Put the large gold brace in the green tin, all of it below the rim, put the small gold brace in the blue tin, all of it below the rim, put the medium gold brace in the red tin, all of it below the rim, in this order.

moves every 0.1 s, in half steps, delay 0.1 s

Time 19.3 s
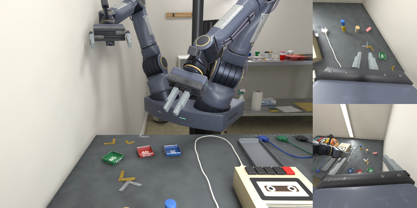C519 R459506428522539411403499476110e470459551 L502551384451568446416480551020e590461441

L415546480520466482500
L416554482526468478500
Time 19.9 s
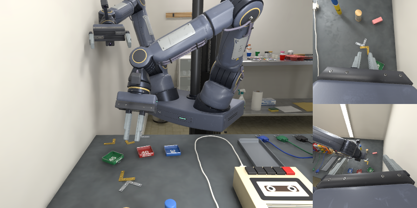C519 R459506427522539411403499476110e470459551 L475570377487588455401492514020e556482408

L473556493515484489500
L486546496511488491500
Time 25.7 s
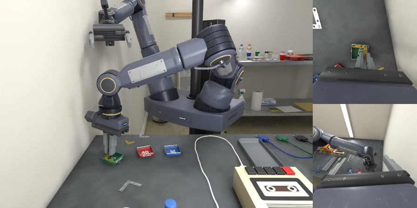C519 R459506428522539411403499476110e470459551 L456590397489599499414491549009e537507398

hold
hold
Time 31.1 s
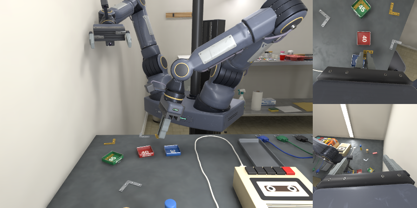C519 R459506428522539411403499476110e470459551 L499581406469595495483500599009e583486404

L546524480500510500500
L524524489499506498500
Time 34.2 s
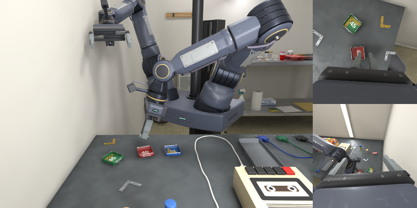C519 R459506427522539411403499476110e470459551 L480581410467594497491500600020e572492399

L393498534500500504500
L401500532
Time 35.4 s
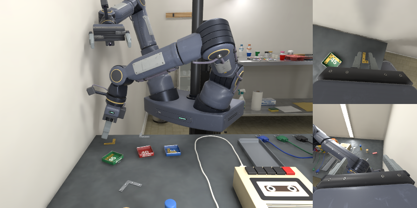C519 R459506428522539411403499476110e470459551 L446586420465594497490500599020e537503400

L496526498
L499524498
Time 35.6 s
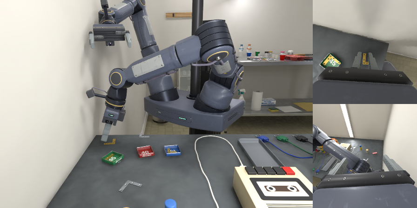C519 R459506428522539411403499476110e470459551 L446589420465594497490500599020e536504400

L502520499
L501514502
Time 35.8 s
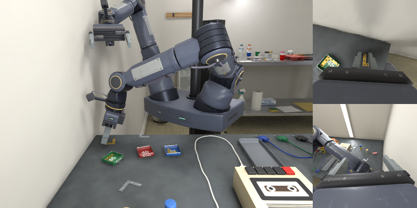C519 R459506428522539411403499476110e470459551 L446591420465594497490500599020e535506400

L501508502
hold
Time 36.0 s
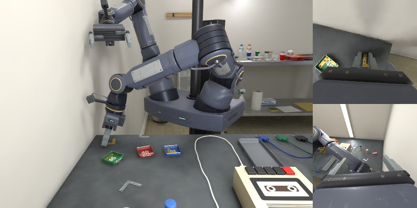C519 R459506428522539411403499476110e470459551 L446593420465594496490500599020e535506400

hold
L501500502500500500480
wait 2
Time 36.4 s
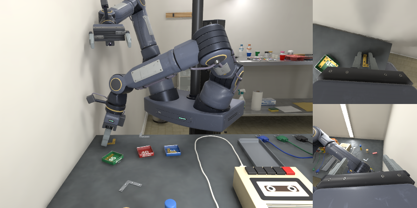C519 R459506428522539411403499476110e470459551 L446593420465594496490500599020e535507400

hold
hold
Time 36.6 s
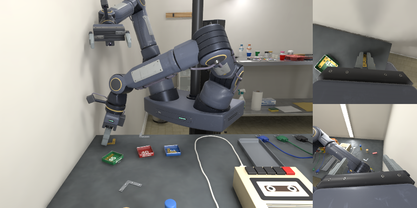C519 R459506428522539411403499476110e470459551 L446593420465594497490500599009e535507400

hold
L503492501
L503480501
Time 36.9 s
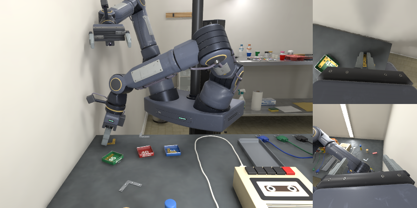C519 R459506428522539411403499476110e470459551 L446593420465594496490500599009e535507400

L510462494497498502500
L528444484494496506500e540466498
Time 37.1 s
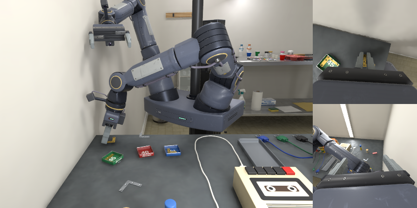C519 R459506428522539411403499476110e470459551 L446590420465594496490500599009e535506400

L550446471492492507500
L569464460491490508500
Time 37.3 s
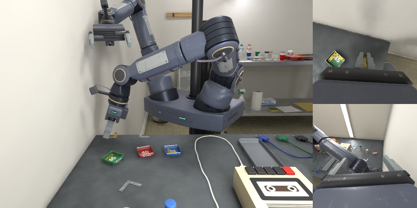C519 R459506428522539411403499476110e470459551 L450584417463592493488503599009e539502400

L578480455488490511500
L583490452486488512500
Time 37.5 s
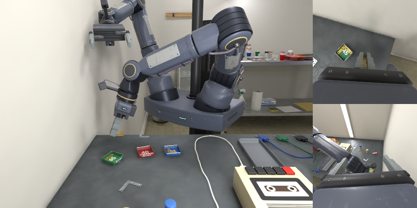C519 R459506428522539411403499476110e470459551 L458581412460591488483506598009e547496400

L582498455487488510500
L578504455489490509500e568476509
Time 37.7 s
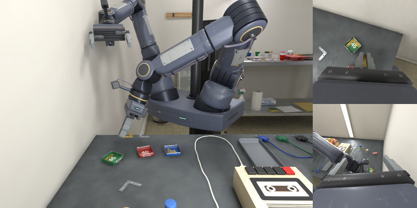C519 R459506428522539411403499476110e470459551 L466580407456588481479510597009e556491401

L566508462492494507500
L552514470494494506500
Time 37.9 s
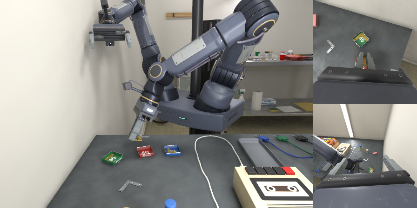C519 R459506428522539411403499476110e470459551 L474581402454586477475513596009e564488402

L536516482
L517516493498498501500
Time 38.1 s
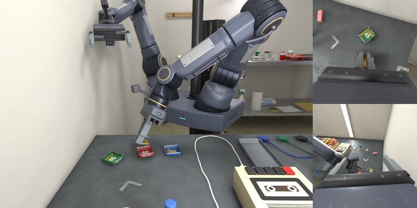C519 R459506427522539411403499476110e470459551 L480582399453584474473514595009e569487402

L503512498
hold
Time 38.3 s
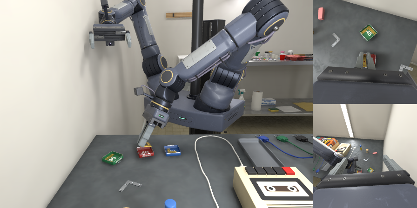C519 R459506427522539411403499476110e470459551 L480584399453584474473514595009e570487402

L501500502
hold
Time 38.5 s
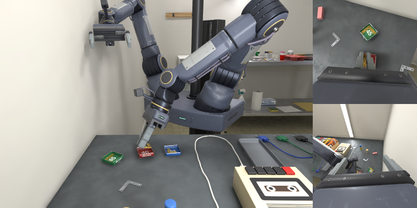C519 R459506427522539411403499476110e470459551 L481585399453584474473514595009e570488402

hold
L503502498
L505508497498498501500
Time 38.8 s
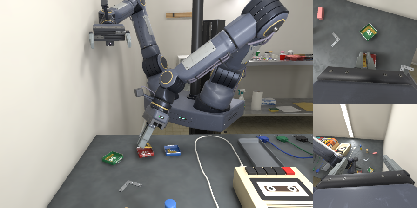C519 R459506427522539411403499476110e470459551 L481585399453584474473514595009e570488402

L503512498
L501512502
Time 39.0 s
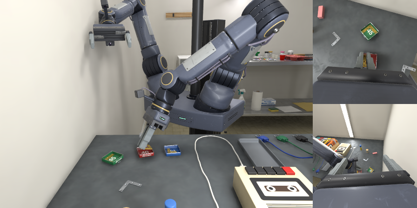C519 R459506427522539411403499476110e470459551 L481586398453584473472515595009e570489401

L501512502
L504512502
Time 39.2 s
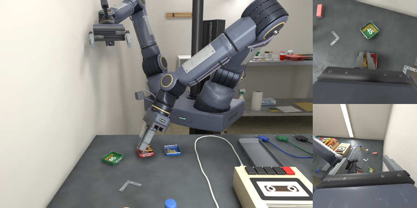C519 R459506427522539411403499476110e470459551 L481587398453584473472515595009e569490400

L504508502
L501504502500500500510
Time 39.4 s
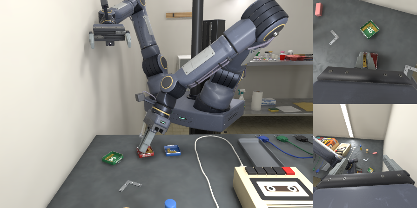C519 R459506427522539411403499476110e470459551 L481589398453584473472515595009e569491400

L501502502500500500507
hold
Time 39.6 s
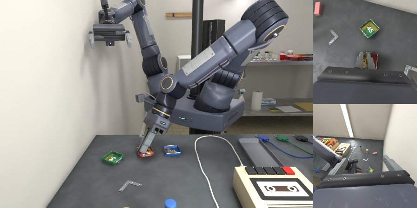C519 R459506427522539411403499476110e470459551 L481589398453584473472515595009e569491399

L501498502
hold
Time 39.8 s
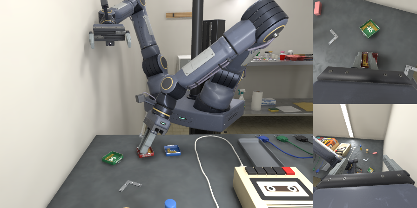C519 R459506427522539411403499476110e470459551 L481589398453584473472515595019e569491399

hold
hold
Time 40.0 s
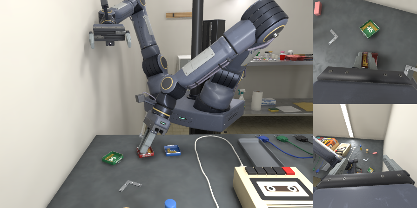C519 R459506427522539411403499476110e470459551 L481589398453584473472515595016e569491399

hold
L501486502
L503468501502498499534
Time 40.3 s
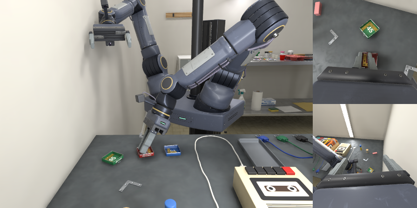C519 R459506427522539411403499476110e470459551 L481589398453584473472515595016e569491399

L508444507504496495500e518458531
L515426514509492492500e527450540
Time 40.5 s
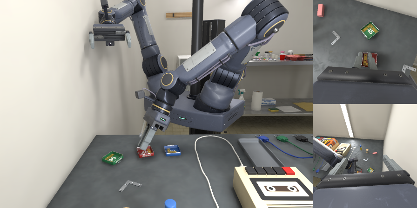C519 R459506427522539411403499476110e470459551 L482585398454585473471514595016e569489401

L530420524519486489500e538450545
L542424533524482486500e544458544
